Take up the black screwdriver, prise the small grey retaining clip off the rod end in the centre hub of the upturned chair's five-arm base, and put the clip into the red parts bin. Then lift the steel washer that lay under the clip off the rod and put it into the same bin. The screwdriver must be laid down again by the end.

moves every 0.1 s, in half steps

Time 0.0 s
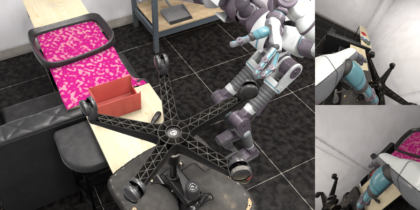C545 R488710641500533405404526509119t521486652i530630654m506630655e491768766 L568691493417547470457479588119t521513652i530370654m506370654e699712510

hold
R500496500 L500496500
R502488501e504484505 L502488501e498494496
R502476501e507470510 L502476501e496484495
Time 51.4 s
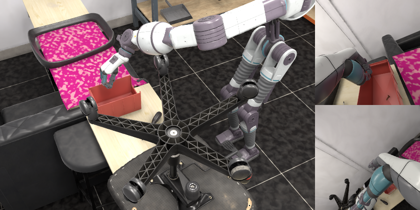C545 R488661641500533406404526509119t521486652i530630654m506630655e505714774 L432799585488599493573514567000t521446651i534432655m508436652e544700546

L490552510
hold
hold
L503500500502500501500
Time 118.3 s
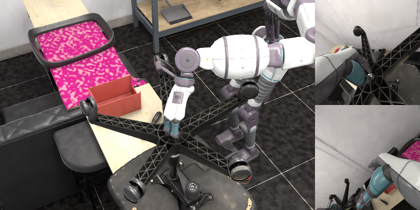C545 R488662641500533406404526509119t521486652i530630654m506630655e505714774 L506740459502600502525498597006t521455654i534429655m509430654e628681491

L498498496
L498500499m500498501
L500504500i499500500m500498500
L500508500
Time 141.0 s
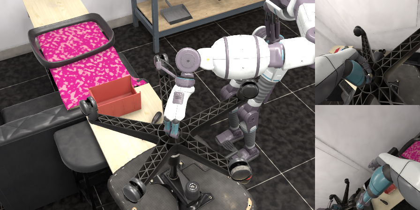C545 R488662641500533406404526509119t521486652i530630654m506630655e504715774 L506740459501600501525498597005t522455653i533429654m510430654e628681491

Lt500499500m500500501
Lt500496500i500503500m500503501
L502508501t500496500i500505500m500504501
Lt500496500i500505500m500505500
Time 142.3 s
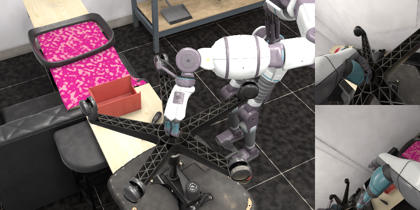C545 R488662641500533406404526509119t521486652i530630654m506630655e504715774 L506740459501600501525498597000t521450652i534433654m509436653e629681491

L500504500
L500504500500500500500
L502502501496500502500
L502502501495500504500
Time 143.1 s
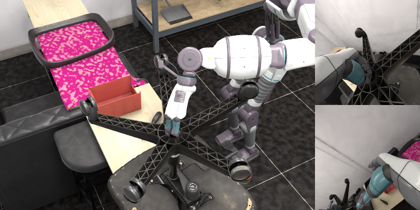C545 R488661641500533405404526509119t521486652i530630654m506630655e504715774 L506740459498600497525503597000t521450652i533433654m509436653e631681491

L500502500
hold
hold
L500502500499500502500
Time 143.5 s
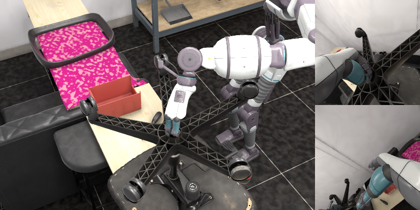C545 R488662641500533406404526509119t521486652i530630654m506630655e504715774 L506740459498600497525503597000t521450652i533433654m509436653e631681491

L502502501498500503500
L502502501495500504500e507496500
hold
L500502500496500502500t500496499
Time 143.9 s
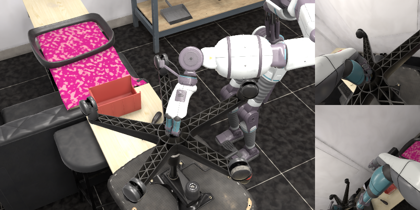C545 R488661641500533405404526509119t521486652i530630654m506630655e505714774 L506740459496600495525506597000t521450652i533433654m509436653e632681491

Lt500497499
Lt501496499
Lt501495499
Lt501494498i500504499
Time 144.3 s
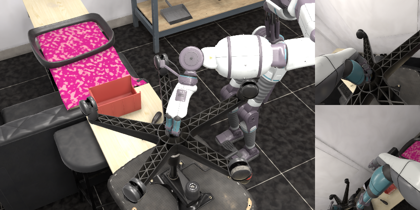C545 R488662641500533406404526509119t521486652i530630654m506630655e505714774 L506740459495600494525507597000t521450652i533433654m509436653e632681491

Lt501492498m500502499
L500502500499500502500t501491497i499505498m500503498
L500500500498500503500
L501500498496500505500
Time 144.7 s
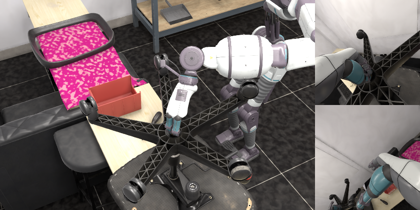C545 R488662641500533406404526509119t521486652i530630654m506630655e505714774 L506740459494600493525508596000t521449652i534433654m509436653e633681491

hold
L501500498497500500500
hold
hold
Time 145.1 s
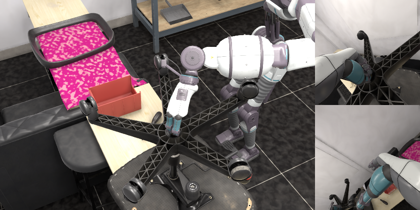C545 R488662641500533406404526509119t521486652i530630654m506630655e505714774 L506740459493599491525510596000t521449652i534433654m509436653e633682490

L500500497503500500500
L500500497504500498500
L500500497505500496500
L498500499504500495500
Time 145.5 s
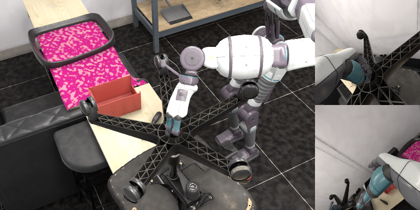C545 R488662641500533406404526509119t521486652i530630654m506630655e505714774 L506740459494600494525508596000t521449652i534433654m509436653e633681491

L498500499504500495500
L498500499505500496500t501493498i499504499m500502500
L498500499504500498500t501497499i499502499m500500501
Lt501498499
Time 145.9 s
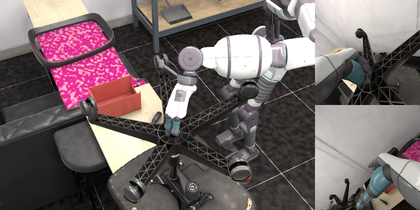C545 R488662641500533406404526509119t521486652i530630654m506630655e505714774 L506740459497600496525504597000t521449652i534433654m509436653e631681491

hold
hold
hold
L498500499
hold
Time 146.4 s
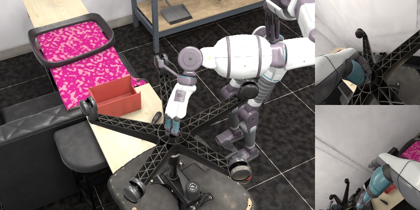C545 R488662641500533406404526509119t521486652i530630654m506630655e505714774 L506740459497600497525504597000t522450652i533433654m509436654e631681491

hold
L497502500
hold
hold
L501500498
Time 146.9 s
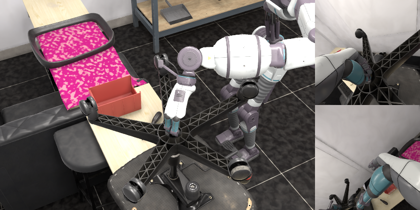C545 R488662641500533406404526509119t521486652i530630654m506630655e505714774 L506740459497600497526504597000t522450652i533433654m509436654e631681491

hold
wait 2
L500500500
L500498500
hold
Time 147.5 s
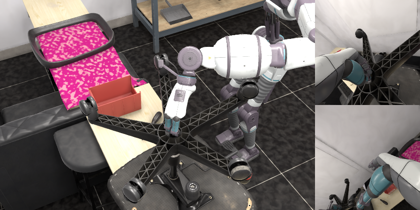C545 R488662641500533406404526509119t521486652i530630654m506630655e505714774 L506739459497600497525504597000t522450652i533433654m509436654e631681491

hold
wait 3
L498498499
hold
L500498500
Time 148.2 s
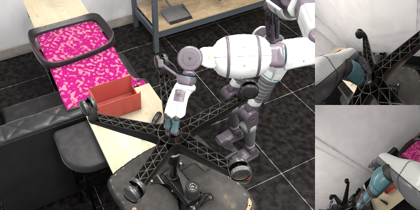C545 R488662641500533406404526509119t521486652i530630654m506630655e505714774 L506739459497600497526504597000t522450652i533433654m509436654e631681491

hold
hold
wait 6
L503500500
hold
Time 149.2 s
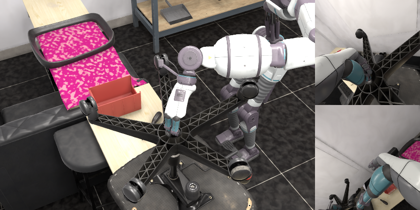C545 R488662641500533406404526509119t521486652i530630654m506630655e505714774 L506739459497600497525504597000t522450652i533433654m509436654e631681491

hold
L502500501
hold
hold
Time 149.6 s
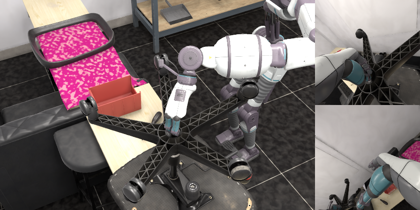C545 R488662641500533406404526509119t521486652i530630654m506630655e505714774 L506739459497600497525504597000t522449652i533433654m509436654e631681491

hold
L500498500
L500496500
hold
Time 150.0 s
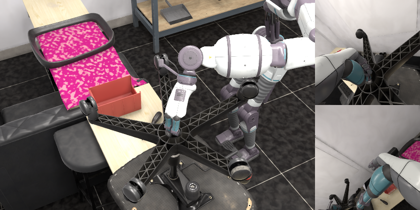C545 R488662641500533406404526509119t521486652i530630654m506630655e505714774 L506739459497600497526504597000t522449652i533433654m509436654e631681491

L500496500
hold
hold
hold
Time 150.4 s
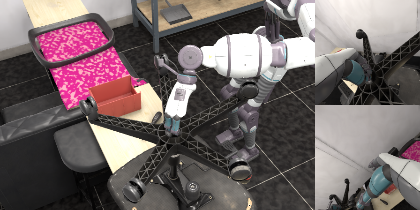C545 R488662641500533406404526509119t521486652i530630654m506630655e505714774 L506738459497600497526504597000t522449652i533433654m509436654e631681491

L500498500
hold
L500496500
L500496500
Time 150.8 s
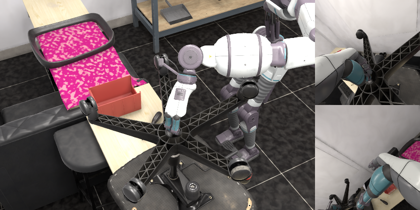C545 R488662641500533406404526509119t521486652i530630654m506630655e505714774 L506738459497600497526504597000t522449652i533433654m509436654e631681491

L499494502
L500494500
hold
L500498500
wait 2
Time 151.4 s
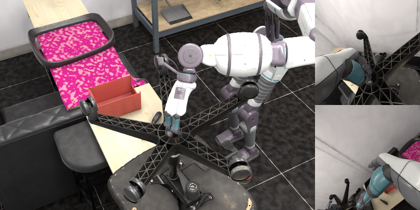C545 R488662641500533406404526509119t521486652i530630654m506630655e505714774 L506737459497600497526504597000t522449652i533433654m509436654e631680491

L499490502
L496480505
L488470521504502498500e489482505
L477468538510504497500e475478507
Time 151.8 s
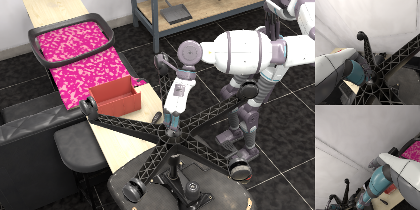C545 R488662641500533406404526509119t521486652i530630654m506630655e505715774 L505733461498600498526503597000t522449652i533433654m509436654e630679491

L459472564515508496500t500497499e459480510
L443484579522510494500e443484513
L432496587525510493500e431488517
L430504587526510494500e427492519
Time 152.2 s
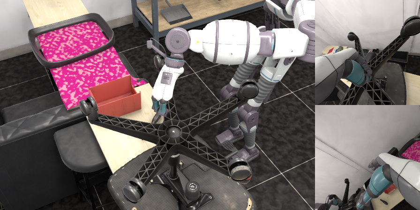C545 R488662641500533406404526509119t521486652i530630654m506630655e504715774 L495729476501599511532489594000t522449652i533433654m509436654e619675494

L430512587525508496500e426498521
L431516586524508495500t500496499m500501499e426504523
L432520584518506496500t500495499i500503499e424504527
L431524586515504496500t500496499e427506529
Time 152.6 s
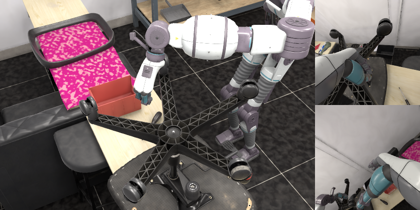C545 R488661641500533406404526509119t521486652i530630654m506630655e505714774 L481732495506596527536473589000t522449652i533433654m509436654e603675499

L431528586511500498500t500498500i500502500e426508531
L432530587e428510532
L436530589500498500500e430506536
L438534589496496499500e429506540
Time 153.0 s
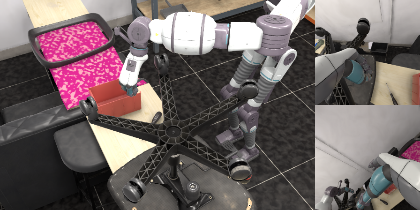C545 R488662641500533406404526509119t521486652i530630654m506630655e504715774 L467739513508595532535468588000t522449653i534434655m509436654e588677506

L442538591492496501500e430504543
L446542595486496502500e431504544
L451544595480498503500e433502548
L454548598479498502500e433506552
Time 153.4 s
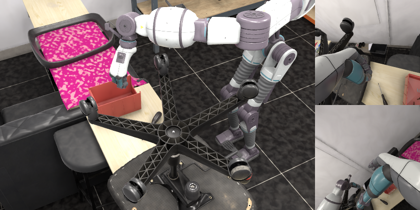C545 R488662641500533406404526509119t521486652i530630654m506630655e504715774 L457746530506597525533474591000t522449653i534434655m509436654e573678515

L458550596478500504500e432506557
L463556596476504505500e435512556
L465558596478510506500e440514555
L468562595478512506500t500497499e445518556
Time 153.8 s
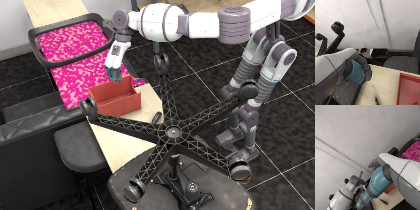C545 R488662641500533406404526509119t521486652i530630654m506630655e504715774 L447758551504600507536492593000t522449653i534434655m509436654e560680527

L473568592480516508500e450522553
L476572588484520508500t500496499i499502499e456528547
L477578582487526508500t500495498i499503499m500502499e465534539
L478578575490530510500t500494498m499503499e472536532
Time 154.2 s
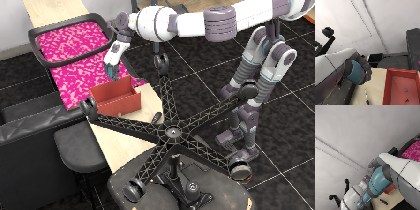C545 R488662641500533406404526509119t521486652i530630654m506630655e504715774 L441773569499600494549505587000t522448652i533434654m509436654e550685537

L481588570493534510500t501493498i500504499e479544522
L480590562497536510500t501492497m499504498e485548517
L480594548500534510500t501491497i499505498m500504498e491554509
L479590532503530510500t500498499i499501499m500501499e496554505
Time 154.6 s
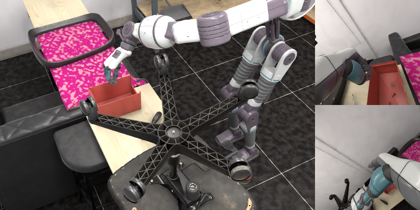C545 R488661641500533405404526509119t521486652i530630654m506630655e505714774 L437791582491599492568512572000t522447652i534435654m508436653e546695542

L483586517504522505500t500501500i499500500m501500500e498554503
L486570505502514504500t499500500e498546503
L493542500t500499500i500501500m500501500e500528500
L498516499e501512498
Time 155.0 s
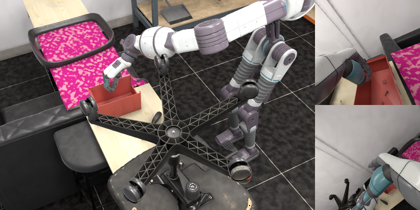C545 R488662641500533406404526509119t521486652i530630654m506630655e504715774 L434806585488599495576513564000t522449653i533434654m509436654e545704543

Le502500497
L501500498502500501500
hold
hold
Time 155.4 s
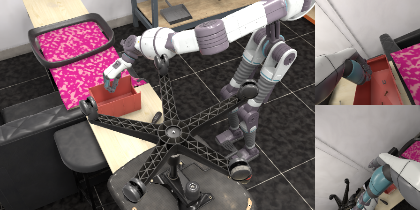C545 R488662641500533406404526509119t521486652i530630654m506630655e504715774 L434806585487599495575513564000t522449653i533435654m509436654e545704543

hold
hold
Le505514496
Le515542486
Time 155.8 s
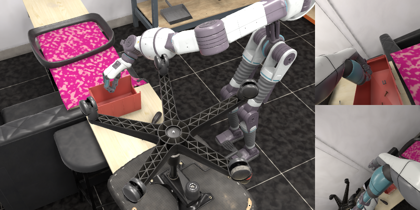C545 R488662641500533406404526509119t521486652i530630654m506630655e504715774 L434806585487599495575513564000t522449653i533435654m509436654e546705543

Le521564481
Le522576479
Le523576485
Le524576490
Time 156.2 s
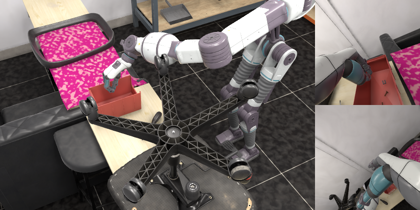C545 R488662641500533406404526509119t521486652i530630654m506630655e504715774 L434806585487599496576512564000t522449653i533435654m509436654e550719539

Le524574495
Le523576499
Le524578505
L500502497e523574509
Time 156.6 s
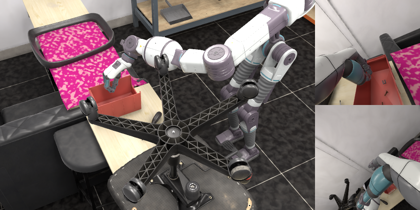C545 R488662641500533406404526509119t521486652i530630654m506630655e504715774 L434805585487599496576512564000t522449653i533435654m509436654e555734539

Le524574515
Le522576518
Le520572524
Le522572528
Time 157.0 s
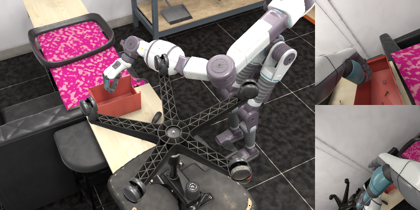C545 R488662641500533406404526509119t521486652i530630654m506630655e504715774 L434806585487599496576512564000t522449653i533435654m509436654e560749542

Le521568532
Le520568537
L502504501e516560536
Le510538524
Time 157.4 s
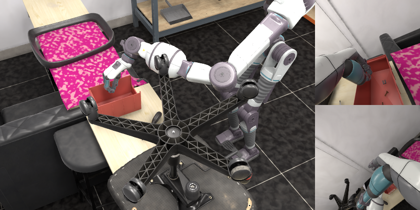C545 R488662641500533406404526509119t521486652i530630654m506630655e505715774 L434806585487599496576512564000t522449653i533435654m509436654e564763549

hold
hold
hold
Li500500499
Lt499507502i501490503m500502498
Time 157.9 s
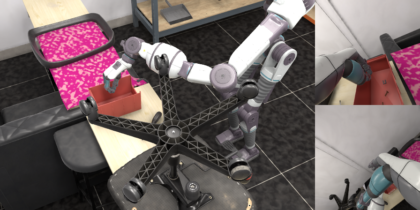C545 R488662641500533406404526509119t521486652i530630654m506630655e505715774 L434806585487599495576513564000t522449653i533435654m509436654e564764550

Lt499524504i500474505m498514479
Lt497548502i494452502m498516459
Lt501547500i490455498m499506448
Lt501538496i491466495m501496462
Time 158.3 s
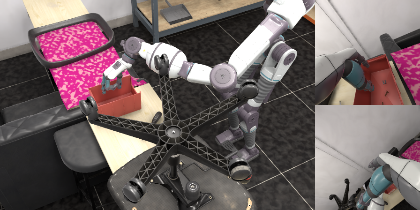C545 R488662641500533406404526509119t521486652i530630654m506630655e505715774 L434806585487599495576513564049t520490656i529389658m507452612e564764550

Lt502523496i493481495m502494482
Lt500513497m501497495
hold
Lt500499500i499501500
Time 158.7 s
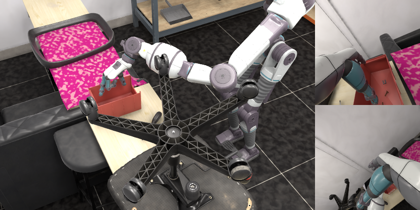C545 R488662641500533406404526509119t521486652i530630654m506630655e505715774 L434806585487599495576513564084t521513652i522372653m508446593e564764550

L504494495497500498500t500494501i499505501
L507486490492500497500t500491501i499507501
L511476481488502496500t500490501i500507500
L519472474484502495500t500490500i500506499
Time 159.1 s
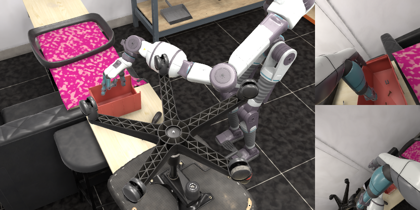C545 R488662641500533406404526509119t521486652i530630654m506630655e505715774 L435803583488599491576515563069t522504653i521383656m508445593e564763549

L522474466485504497500t500490500
L524484460490506497500t500489500i500505499
L527494453493506500500t500490499i500507499
L527498453494506501500t500490494i500510496e534494456
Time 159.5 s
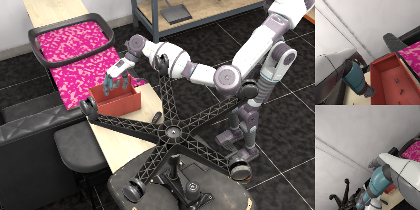C545 R488662641500533405404526509119t521486652i530630654m506630655e505715774 L439799576489598483578519559055t522493653i522390655m508445593e568761542

L526504454494506501500t502489487i501510491e533494457
L524506456493506500500t502490483i502510486
L524520463498508499500i503509484
L518526468506510499500t501494492i502509490
